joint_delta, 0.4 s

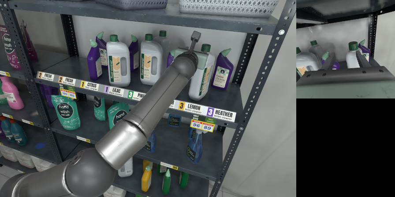R joints 95 51 98 72 -23 23 -26, 589 -429 1011, 100 -7 -4, -7 -100 -6, 62. Torso joints 555. Base. Camera -143 -479 1240, 80 26 -54, 33 -94 3

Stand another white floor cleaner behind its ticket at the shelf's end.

R452496472398485584470500
